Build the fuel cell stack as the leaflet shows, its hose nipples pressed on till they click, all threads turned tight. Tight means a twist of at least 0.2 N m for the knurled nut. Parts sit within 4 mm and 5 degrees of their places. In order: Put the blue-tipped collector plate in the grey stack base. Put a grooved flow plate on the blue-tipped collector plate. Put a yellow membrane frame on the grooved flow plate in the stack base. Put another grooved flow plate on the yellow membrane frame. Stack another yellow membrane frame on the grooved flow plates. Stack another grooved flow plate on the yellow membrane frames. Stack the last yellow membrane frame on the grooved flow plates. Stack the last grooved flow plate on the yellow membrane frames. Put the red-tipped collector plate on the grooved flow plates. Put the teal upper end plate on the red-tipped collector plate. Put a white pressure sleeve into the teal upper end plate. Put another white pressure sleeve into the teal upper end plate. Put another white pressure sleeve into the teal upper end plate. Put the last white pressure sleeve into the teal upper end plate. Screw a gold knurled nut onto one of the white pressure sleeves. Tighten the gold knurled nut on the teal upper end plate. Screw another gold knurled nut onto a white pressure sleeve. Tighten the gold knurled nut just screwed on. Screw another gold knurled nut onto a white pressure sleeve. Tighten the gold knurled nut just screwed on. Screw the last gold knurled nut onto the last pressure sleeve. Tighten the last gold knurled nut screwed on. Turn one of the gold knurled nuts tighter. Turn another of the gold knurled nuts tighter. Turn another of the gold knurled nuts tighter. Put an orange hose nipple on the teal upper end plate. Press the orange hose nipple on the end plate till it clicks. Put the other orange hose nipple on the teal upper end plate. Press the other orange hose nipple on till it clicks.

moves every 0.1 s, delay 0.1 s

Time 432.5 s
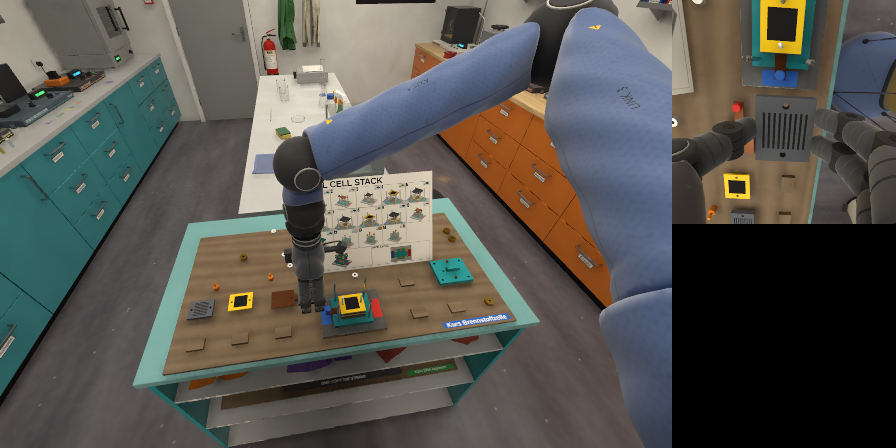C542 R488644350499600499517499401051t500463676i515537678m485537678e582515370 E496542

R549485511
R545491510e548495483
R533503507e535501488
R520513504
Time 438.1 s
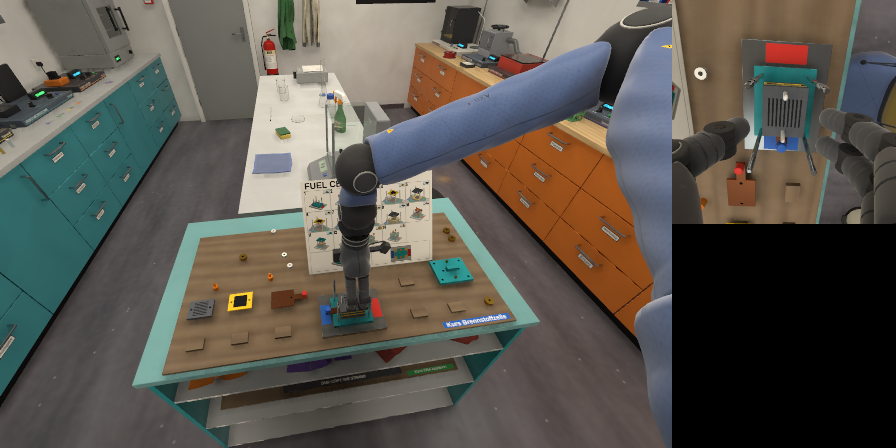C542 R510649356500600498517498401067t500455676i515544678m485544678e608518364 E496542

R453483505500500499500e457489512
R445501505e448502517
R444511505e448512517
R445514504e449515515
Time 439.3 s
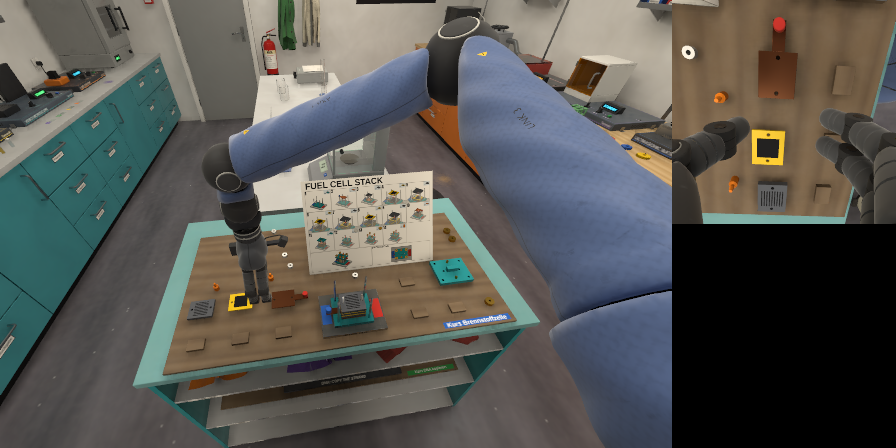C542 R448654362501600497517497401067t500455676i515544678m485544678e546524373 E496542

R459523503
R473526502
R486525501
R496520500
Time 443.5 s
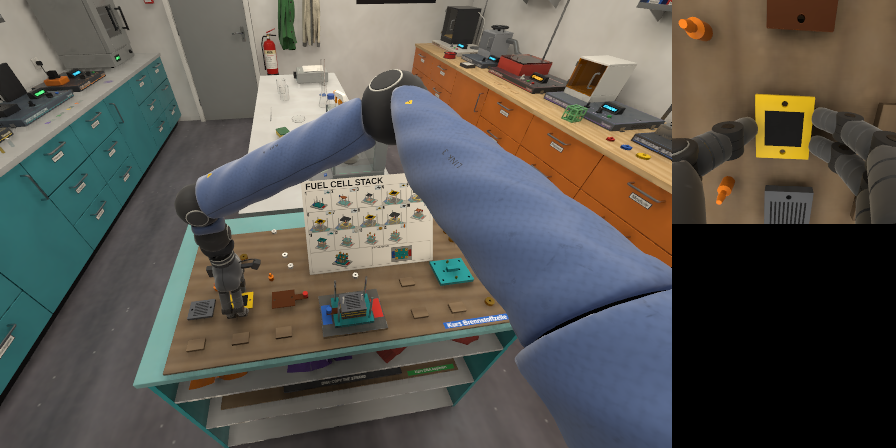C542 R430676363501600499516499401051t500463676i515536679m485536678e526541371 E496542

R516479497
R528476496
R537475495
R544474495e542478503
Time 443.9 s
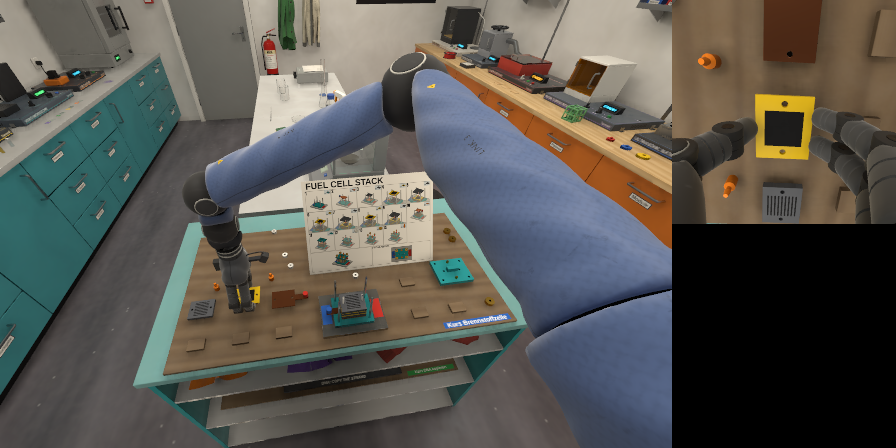C542 R439667362500600500516499401051t500463677i515536679m485536678e534535373 E496542

R546474495500500500500
R547474494
R547474494
R547475494e548481496
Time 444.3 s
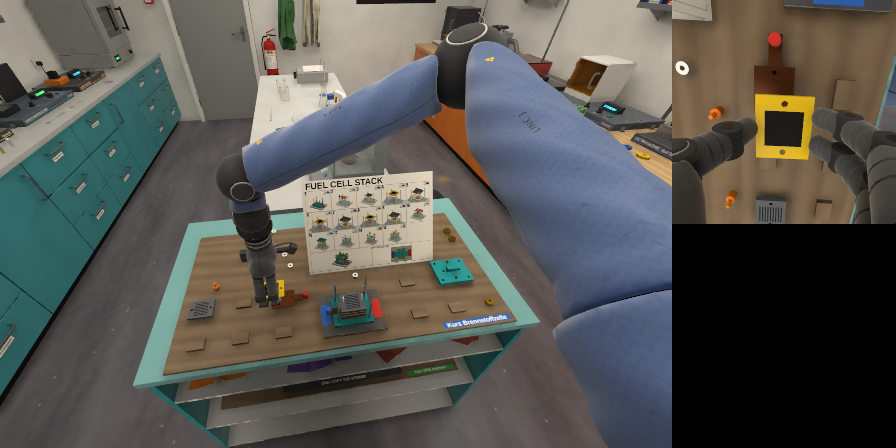C542 R459657361500600500516500401051t500463677i515536679m485536678e553525374 E496542

R547475494e547479493
R547476494500500499500e549482492
R547478494e549484490
R549482494e550486488
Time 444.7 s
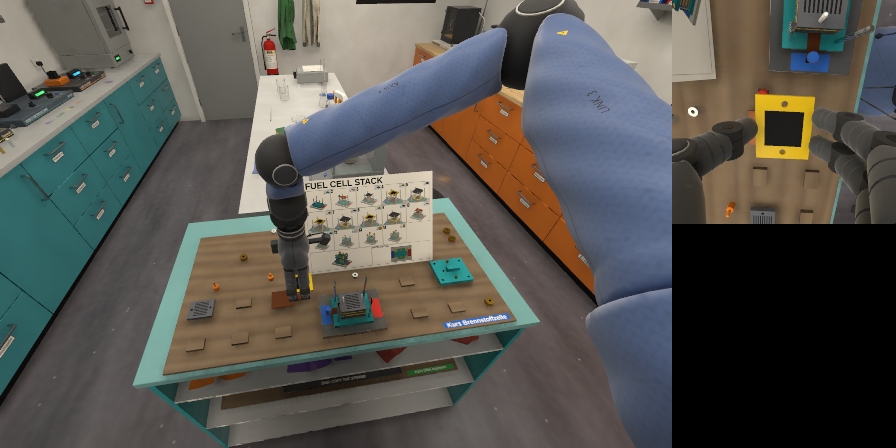C542 R479647359500600501516501401051t500463677i515536679m485536678e574517372 E496542

R551487494e552490486
R550492494e551495486
R546496494500501499500
R539501495
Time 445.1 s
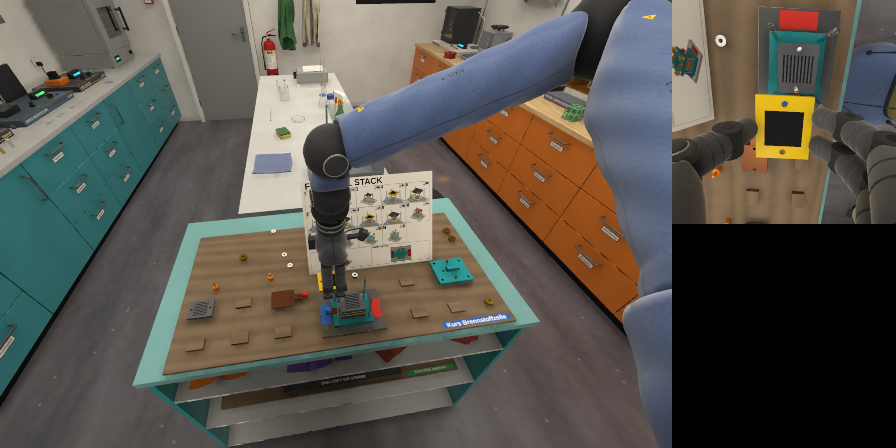C542 R500642357500600501516501401051t500463677i515536679m485536678e595512366 E496542

R530505496
R517507497
R506507498
R501504499
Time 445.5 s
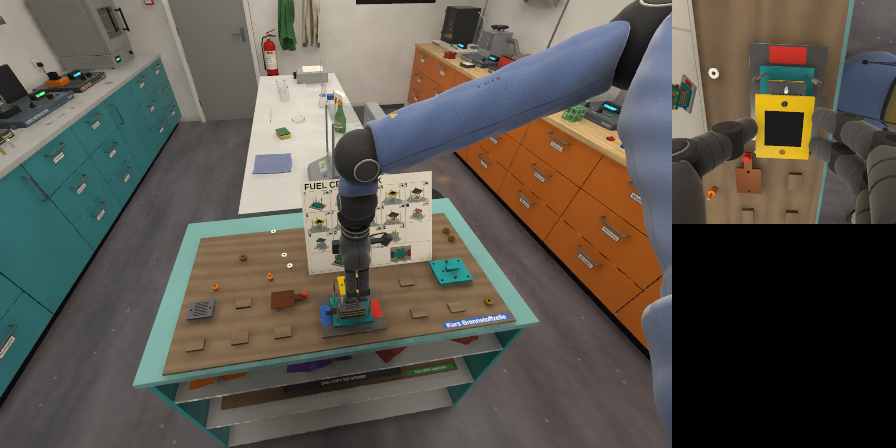C542 R511645356500600501515501401051t500463677i515536679m485536678e608514363 E496542

R499501499
hold
hold
R499504498
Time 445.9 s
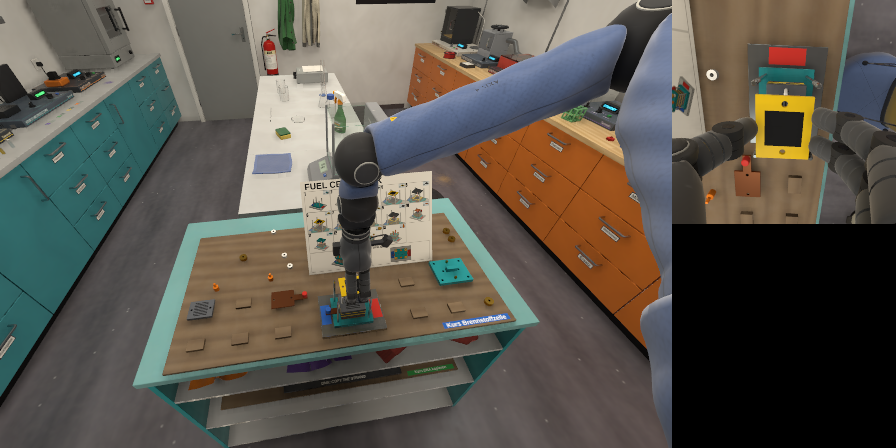C542 R511646356500600501515501401051t500463677i515536679m485536678e608515363 E496542

R499509498
R499514498e498510503
R499516499500499499500e497511504
R499515499e498513504
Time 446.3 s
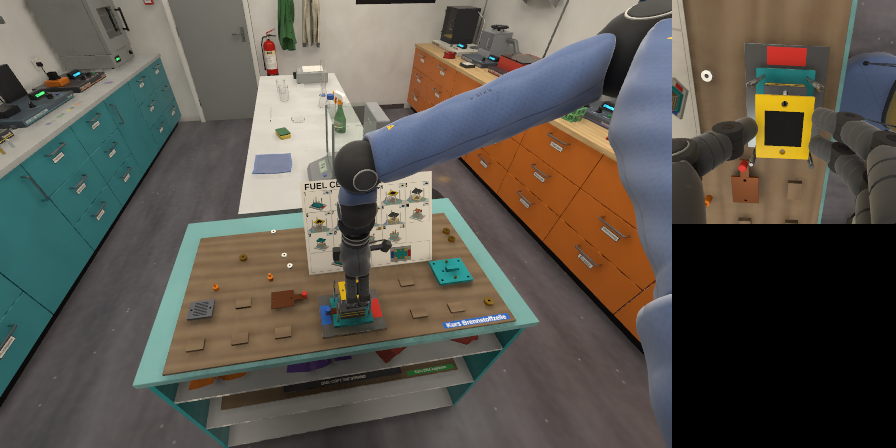C542 R511650356501600500515500401051t500463677i515536679m485536678e607517364 E496542

R498512499500500500500e501510502
R499508499
R499506498
R499506499
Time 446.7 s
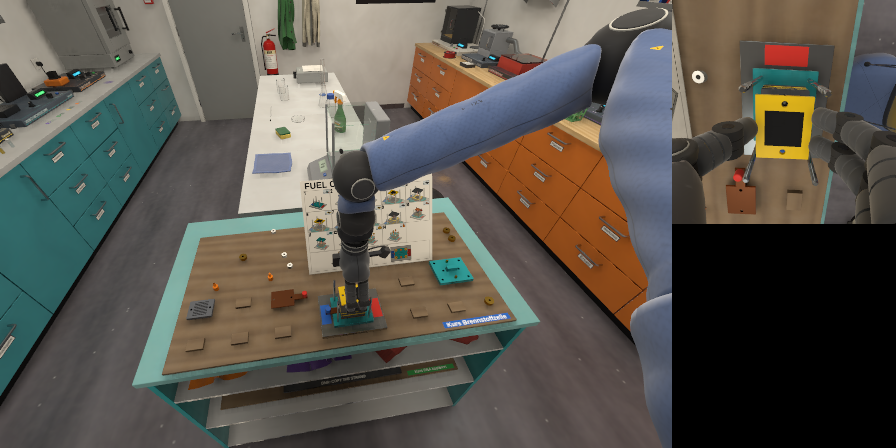C542 R511655356501600500516500401051t500463677i515536679m485536678e606520365 E496542

R499508499
R499511499
R499513499
R499511499
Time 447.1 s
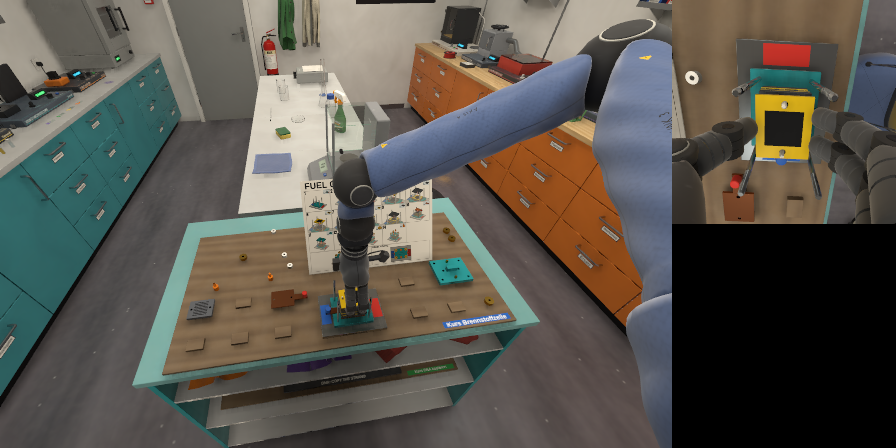C542 R511660356501600500516500401051t500463677i515536679m485536678e605523366 E496542

R499507499
R499504498
hold
hold
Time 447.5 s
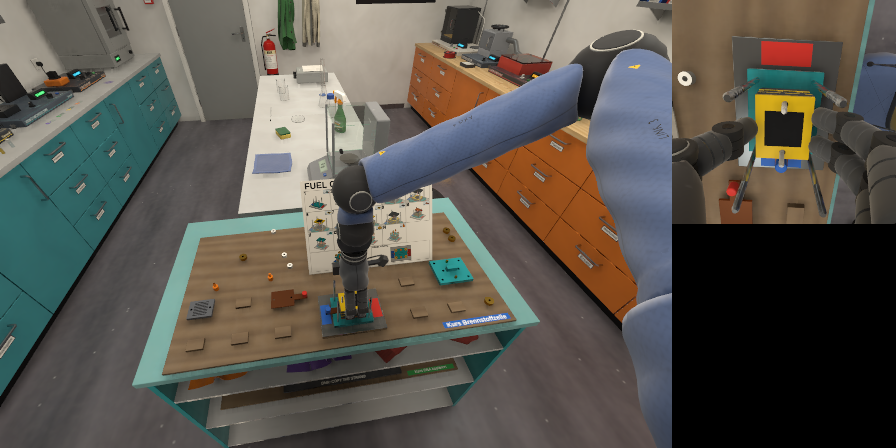C542 R511663356501600500516500401051t500462677i515536678m485536678e605527367 E496542

hold
Rt500505499i500496499m500496499
Rt500500499i500499500m500499500
Rt500499500i500502500m500502500
Rt500498500i500503500m500503500
Rt500497500i500504500m500504500
Rt500493500i500508500m500507500
hold
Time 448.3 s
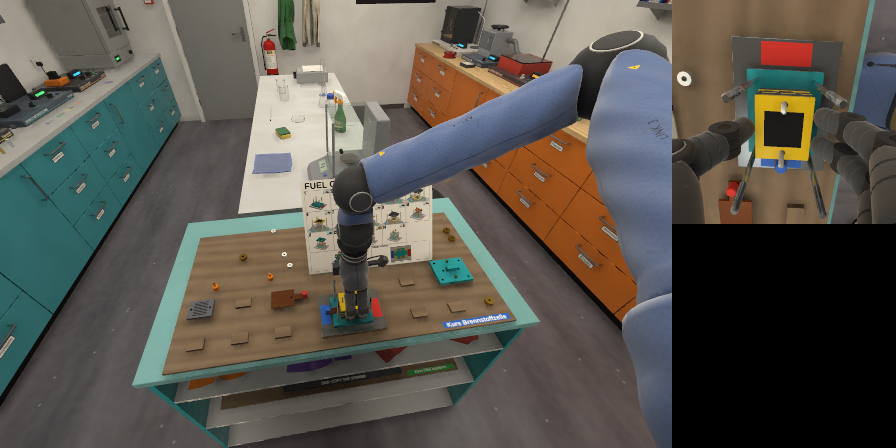C542 R511663356501600500516500401058t500459676i515539678m485539678e605527367 E496542

Rt500496500
Rt500499500i500502500
hold
R499495499
R499489499
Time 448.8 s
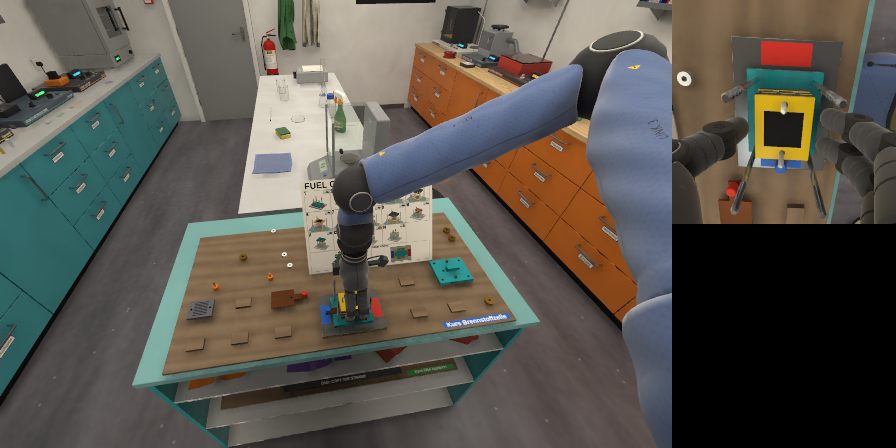C542 R511663356501600500516500401068t500454676i515545678m485544678e605527367 E496542

R499480499
R499471499e506479494
R497461499e505472492
R493452499e504469491
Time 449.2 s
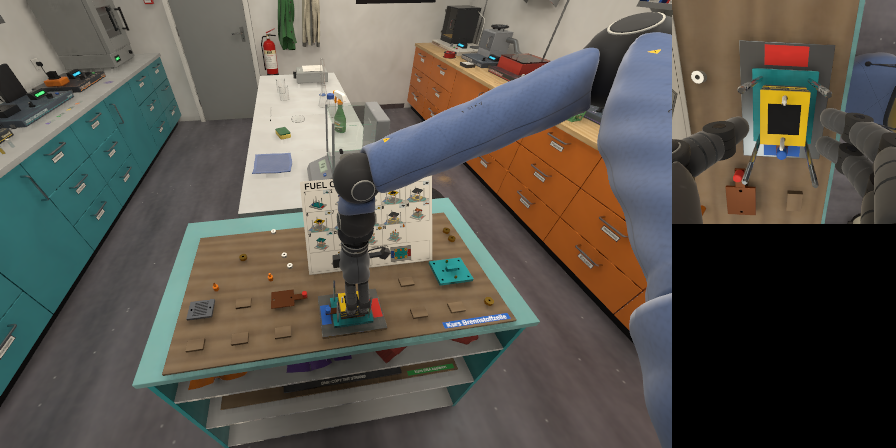C542 R511654356501600501516500401068t500454676i515545678m485544678e606522365 E496542

R481456499e492472495
R465470500e472480504
R451489500e456494513
R445503501499500500500e449505516
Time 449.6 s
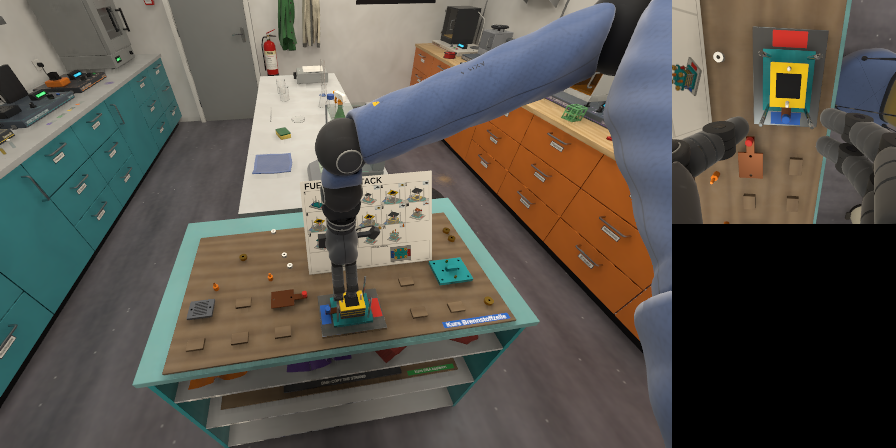C542 R501639356501600501516500401068t500454676i515545678m485544678e600510364 E496542

R444512500e449513516
R446514499e449515514
R447514499e450517512
R447514499e450516509
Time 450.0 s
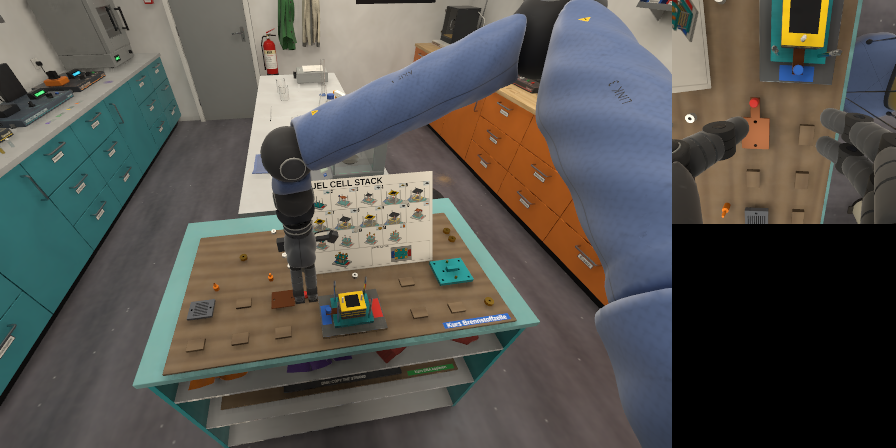C542 R479644356501600499516499401068t500454676i515545678m485544678e578513370 E496542

R446515499e450516507
R445514500501499501500e451517505
R445514500e452517503
R446515500e450516500
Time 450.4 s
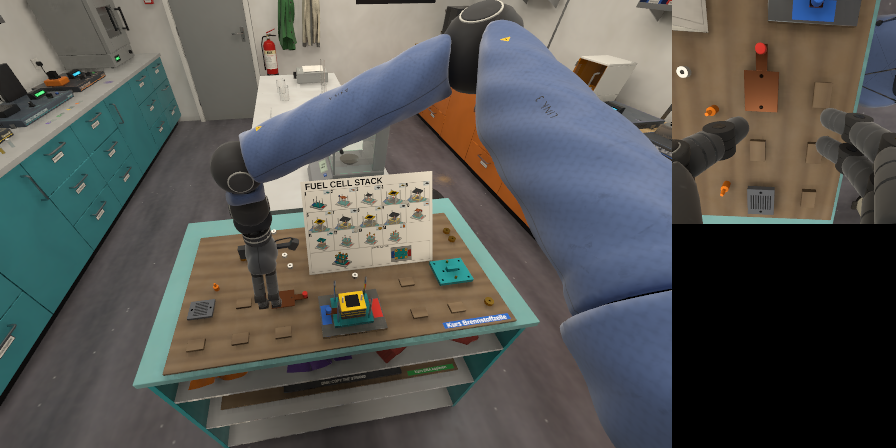C542 R456650356501600499517499401068t500454676i515545678m485544678e555519373 E496542

R446514500e451516498
R446514499500500501500e452517496
R446514499
R447514500
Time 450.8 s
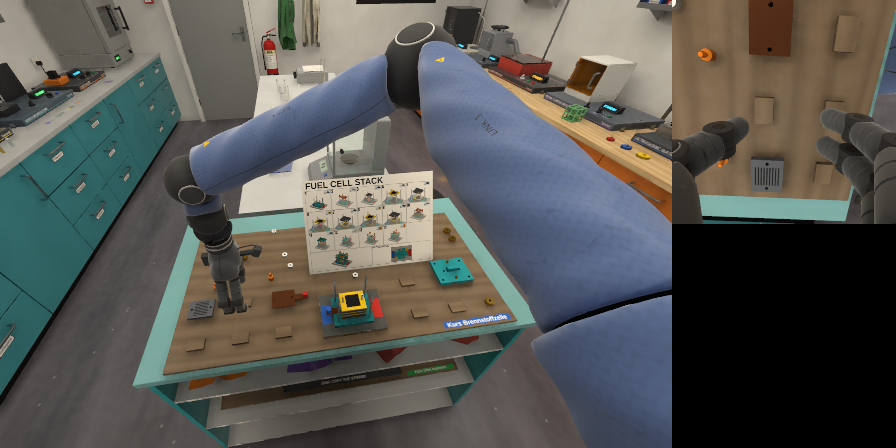C542 R434656356501600499517498401068t500454676i515545678m485544678e533525371 E496542

R448515500
R450515500
R456514500
R466515499
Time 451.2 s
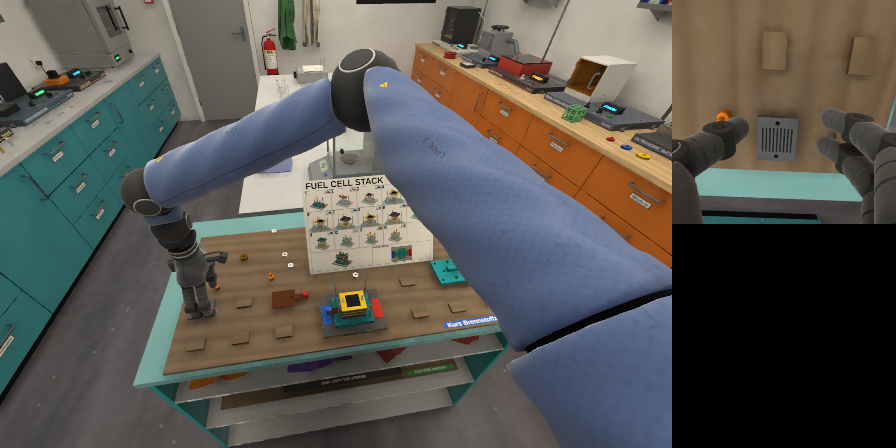C542 R412663356501600498517498401068t500454676i515545678m485544678e513532366 E496542

R479514500e480510493
R491512500e491508497
R498507500
hold
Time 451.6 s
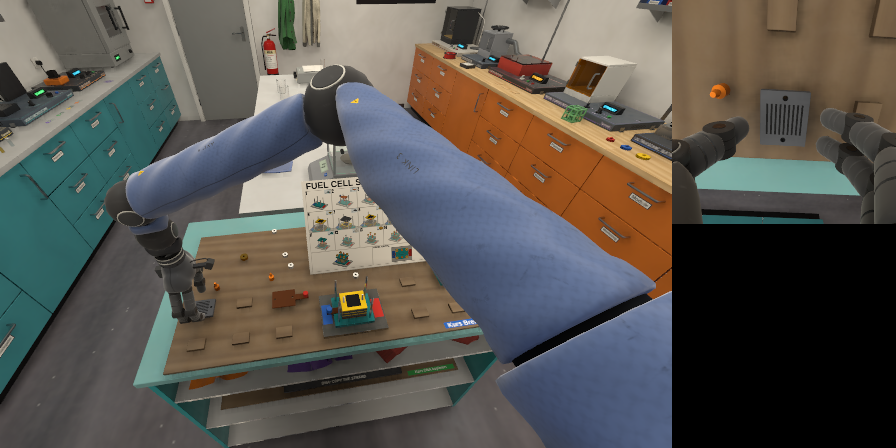C542 R404669356501600499517499401068t500454676i515545678m485544678e503537363 E496542

hold
hold
hold
R500503498
R500508498
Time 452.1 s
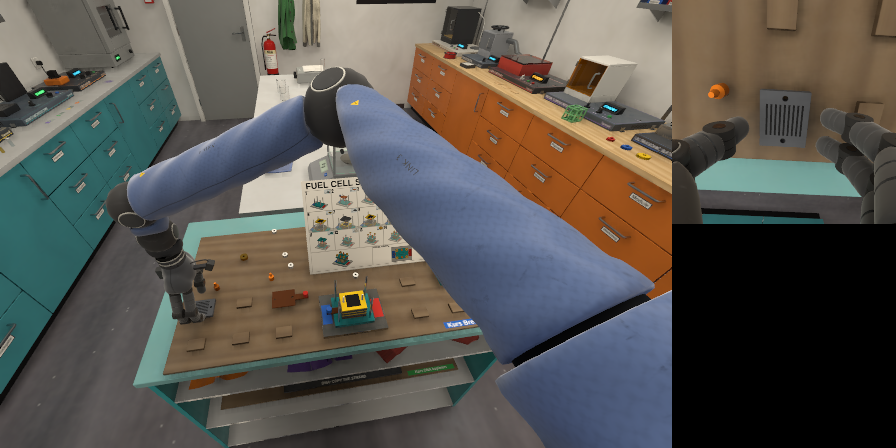C542 R404669356500600499517499401068t500454676i515545678m485544678e503538363 E496542

R501512498
R501512499
R500510500
R500507500
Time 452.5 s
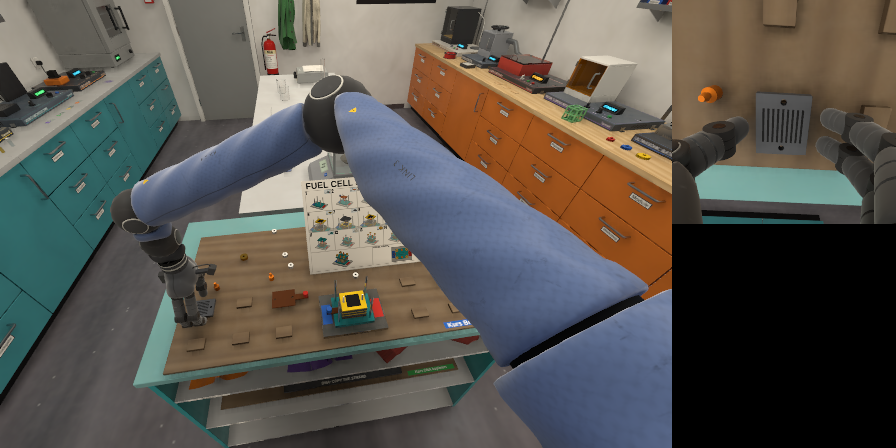C542 R404674355500600499517499401068t500454676i515545678m485544678e502541363 E496542

R500503499
hold
hold
hold
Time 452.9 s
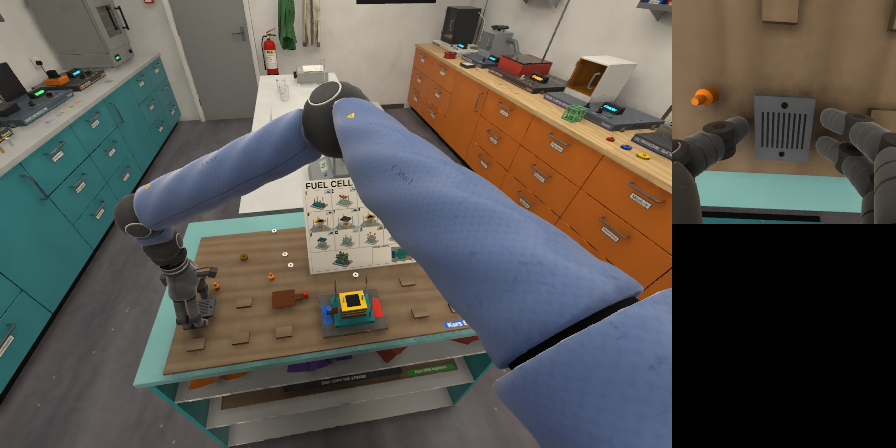C542 R404676355500600499517499401068t500454676i515545678m485544678e502543363 E496542

hold
Rt500505500i500495500m500495500
hold
Rt500505500i500495500m500495500
Rt500505500i500494500m500495500
Rt500505500i500494500m500494500
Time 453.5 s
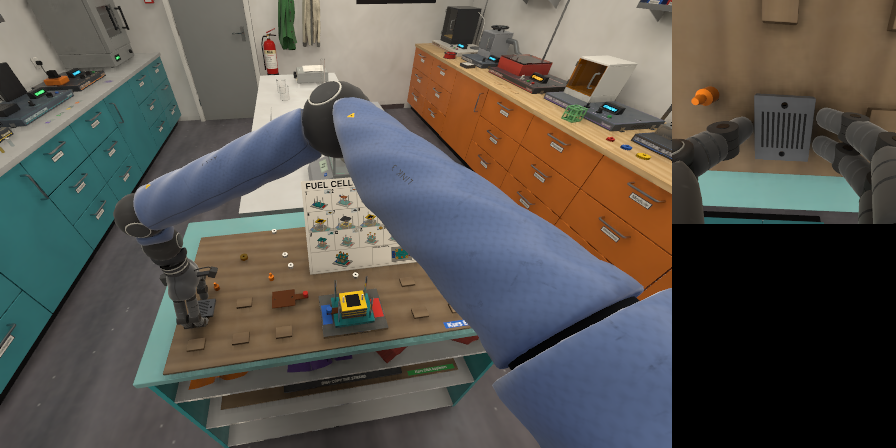C542 R404676355500600499517499401060t500458676i515541679m485540678e502543363 E496542

Rt500505500i500494500m500494500
Rt500501500i500499500m500499500
Rt500504499i500497499m500497499
Rt500508498i500494498m500494498
Rt500511498i500492498m500492498
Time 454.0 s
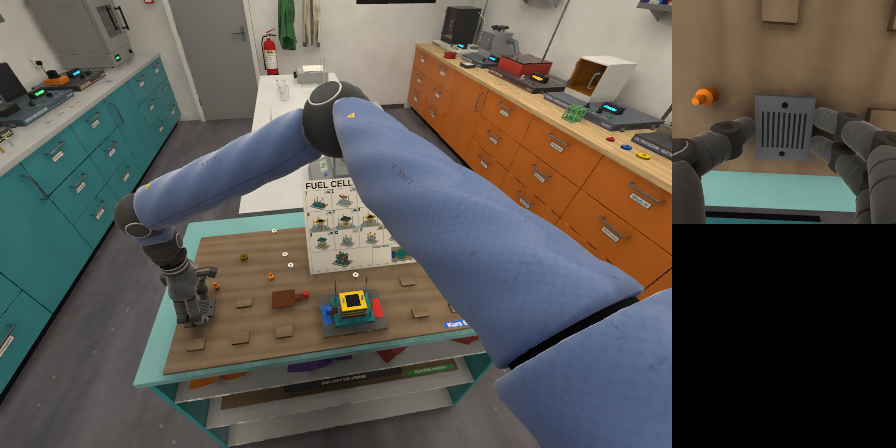C542 R404676355500600499517499401053t500461677i515536679m485537678e502543363 E496542

hold
Rt500511498i500492499
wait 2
R501494499
R503489499
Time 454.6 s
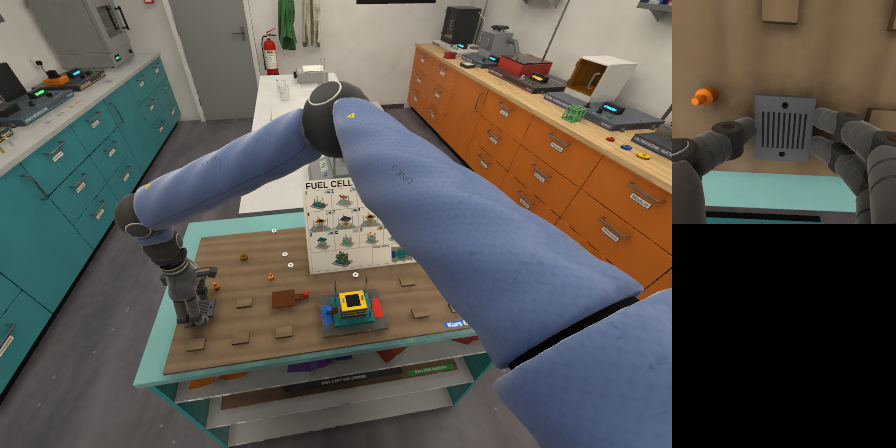C542 R404676355500600499517499401051t500462677i515536678m485536678e502543363 E496542

R510484499
R520481499
R533480499
R544480499e541482513
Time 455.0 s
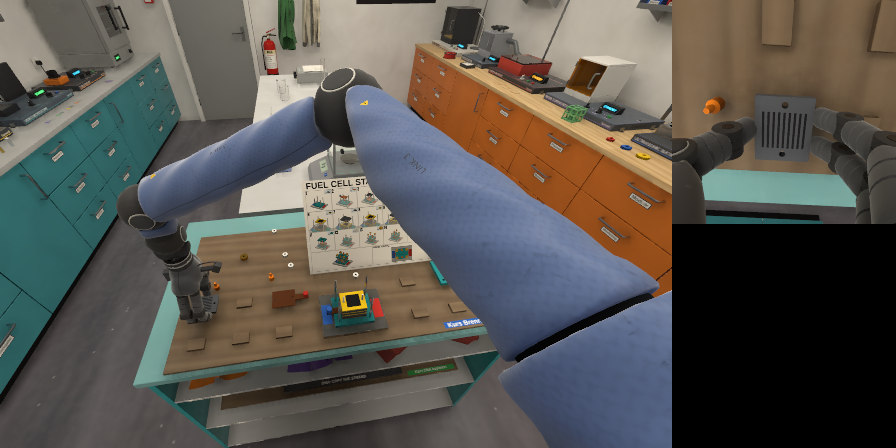C542 R410670356500600500517500401051t500462677i515536678m485536678e507538365 E496542

R550481498e547481513
R553481498
R553481499
R553481499
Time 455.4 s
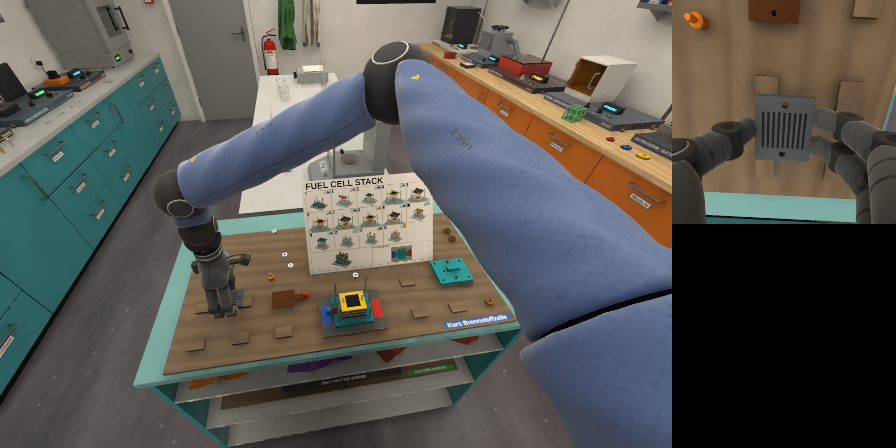C542 R431662355499600500517500401051t500462677i515536678m485536678e525531370 E496542

R553482498e550483505
R553482498500500499500
R552482498
R552482499
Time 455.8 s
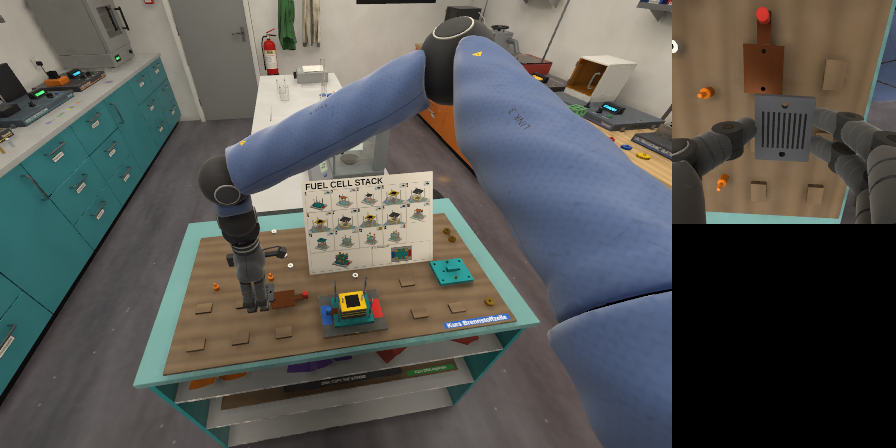C542 R453655356499600500517500401051t500462677i515536678m485536678e547523373 E496542

R552482499e553485496
R552482499e552483493
R552482498e553484491
R552482498
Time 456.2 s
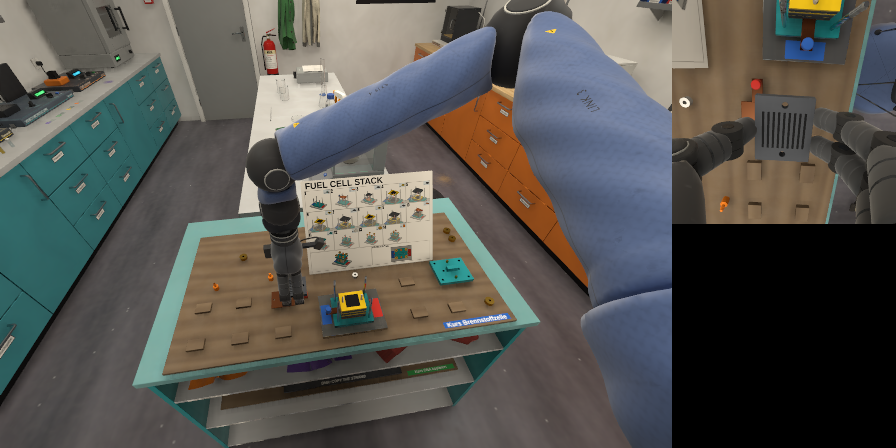C542 R475647356499600500517500401051t500462677i515536678m485536678e569516372 E496542

R552482498
R552482498
R550485499e553489482
R546491499500500499500e548494483
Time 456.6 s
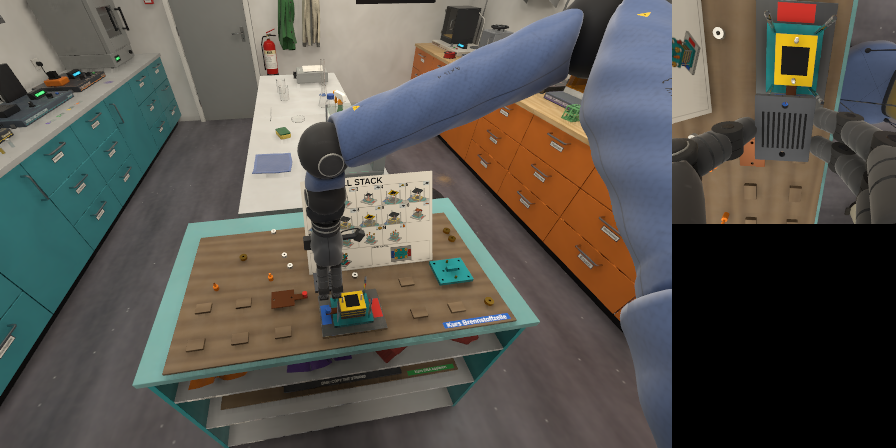C542 R498640356499600500517500401051t500462677i515536678m485536678e593511367 E496542

R535502498e535503488
R522513498e521511495
R509516499
R502512500
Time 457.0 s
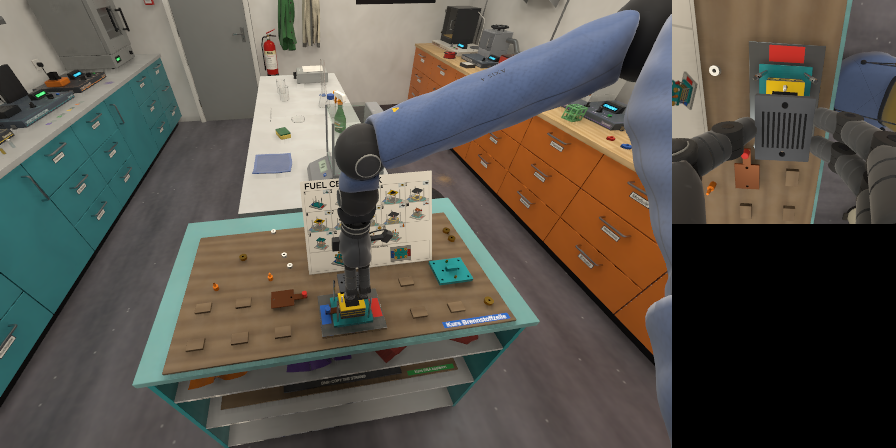C542 R511643356499600500517500401051t500462677i515536678m485536678e608511362 E496542

R499506499
hold
hold
hold
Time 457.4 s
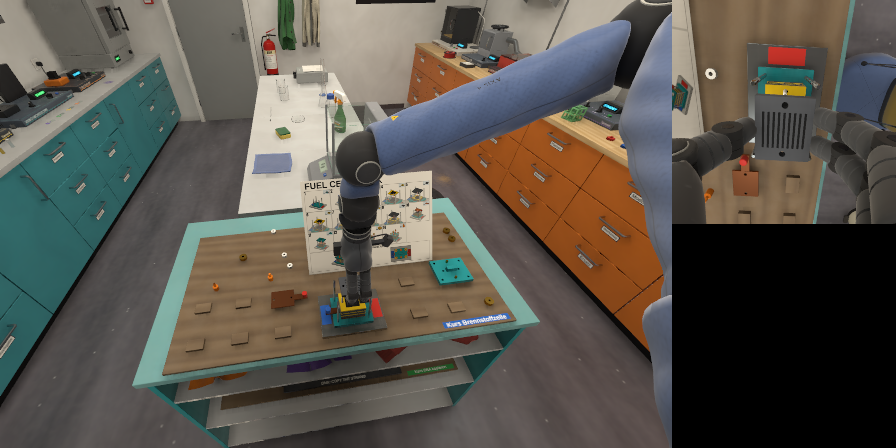C542 R511645356500600500517500401051t500462677i515536678m485536678e608513362 E496542

hold
hold
R498499499
R497499499
hold
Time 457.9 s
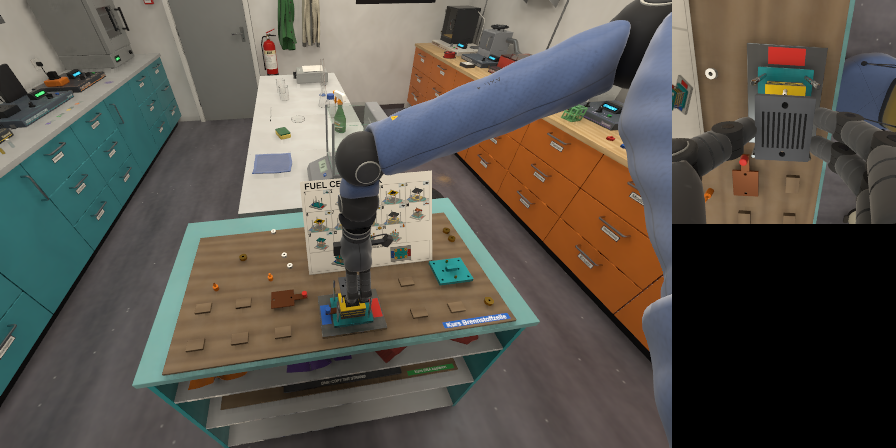C542 R511645356500600500517500401051t500462677i515536678m485536678e608514363 E496542

R499498499
hold
hold
R499504499
R499509499500500499500
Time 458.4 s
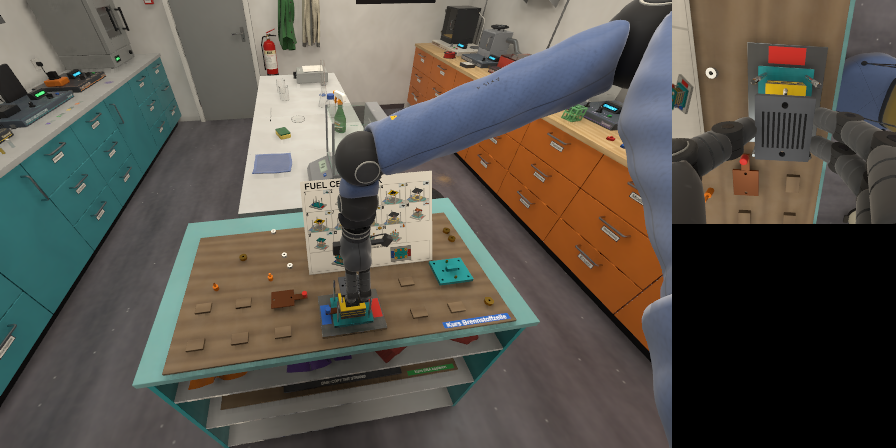C542 R511645356500600500517500401051t500462677i515536678m485536678e608513363 E496542

R499513499
R499514499
R499514499
R499512499
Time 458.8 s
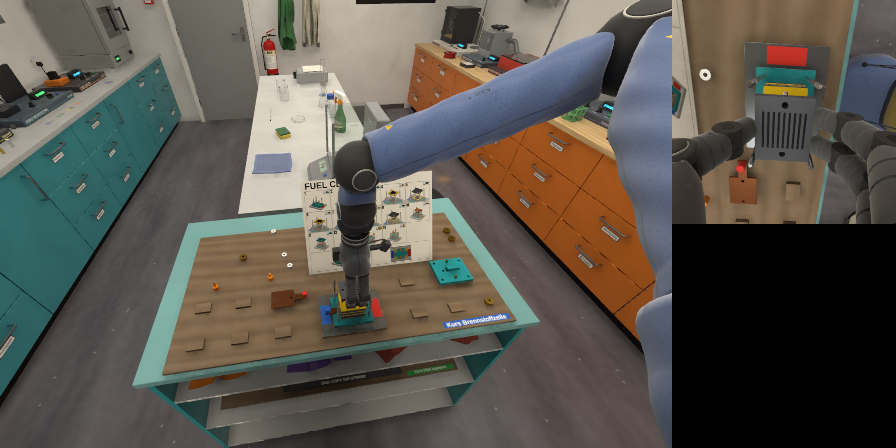C542 R511651356501600500517500401051t500462677i515536678m485536678e607517364 E496542

R499508499e499504501
R499505499e499504501
R499505499e501506501
R499507499
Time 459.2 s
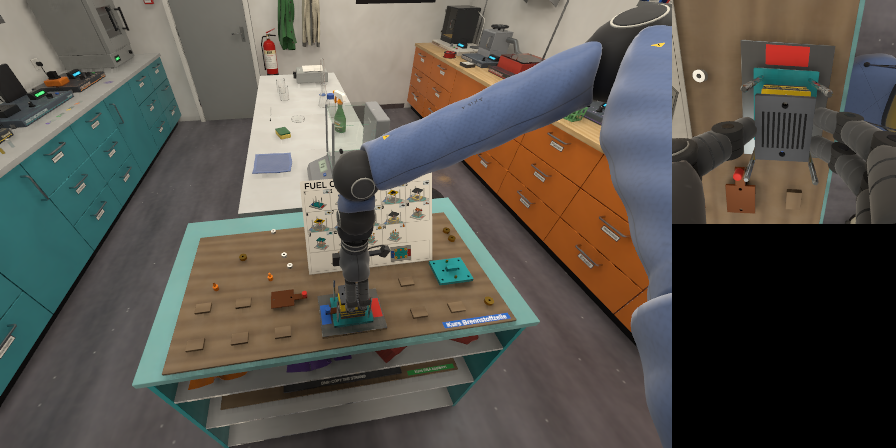C542 R511655356501600500517500401051t500462677i515536678m485536678e605520365 E496542

R499509498
R499510498
R499510499
R499507499
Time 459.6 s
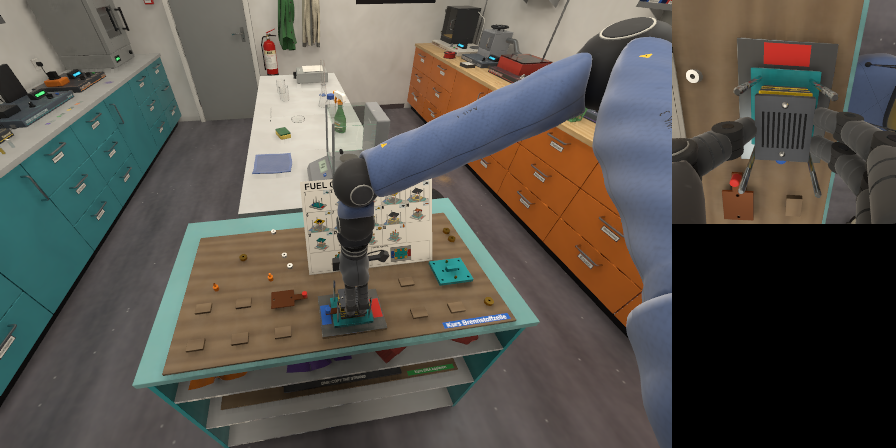C542 R511659356501600500517500401051t500462677i515536678m485536678e605523366 E496542

R499503499
hold
hold
Rt500505499i500496499m500496500
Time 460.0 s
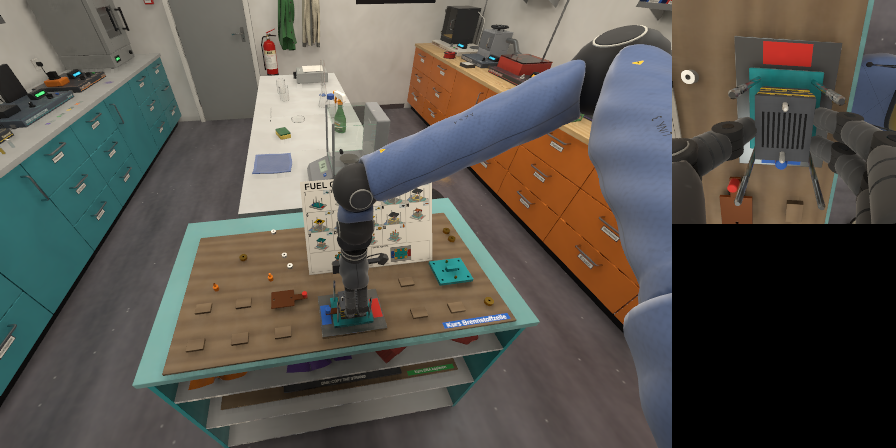C542 R511662356501600500517500401051t500462677i515536678m485536678e605525367 E496542

Rt500501500i500499500m500499500
Rt500498500i500502500m500501500
Rt500497500i500503500m500503500
Rt500496500i500504500m500504500
Rt500493500i500507500m500507500
Rt500495500
hold
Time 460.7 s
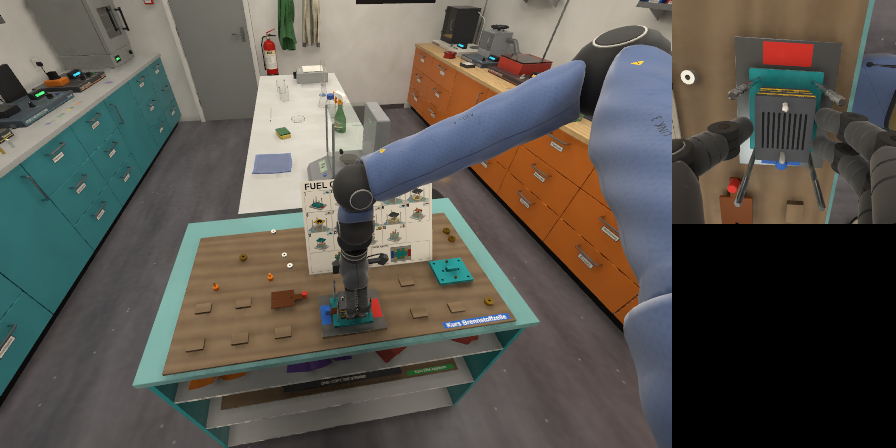C542 R511662356501600500517500401061t500457677i515541678m485541678e605525367 E496542

hold
hold
R499496499
R499490499
R500481499
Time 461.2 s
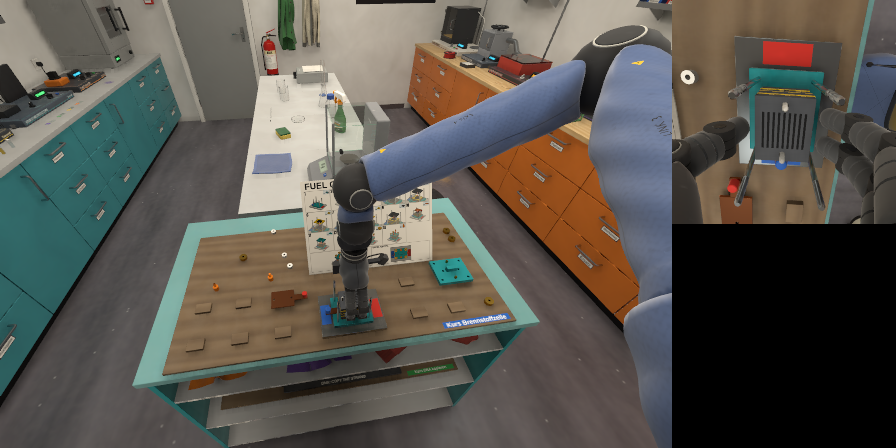C542 R511661356501600500517500401068t500454677i515544678m485544678e605525367 E496542

R499472499e505481494
R497463499e505473492
R495455499e504469490
R485459502
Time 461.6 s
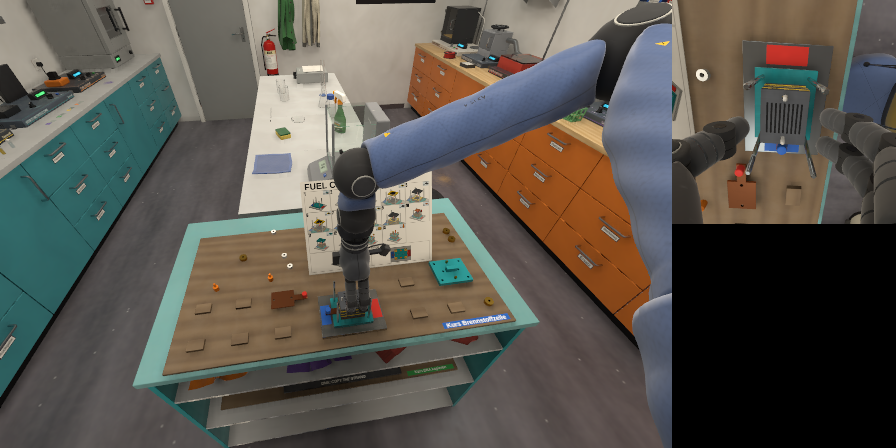C542 R511651356500600500517500401068t500454677i515544678m485544678e606517364 E496542

R469473506
R457493509
R452510511e456509516
R453520510e454515516
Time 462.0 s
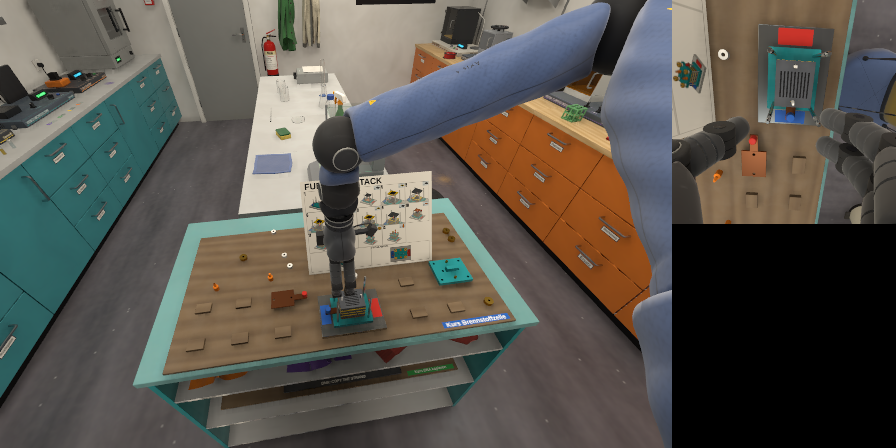C542 R500639359501600500517500401068t500454677i515545678m485544678e597510366 E496542

R454523509e457519515
R455523509501500501500e458521513
R455523509e458521511
R457525508
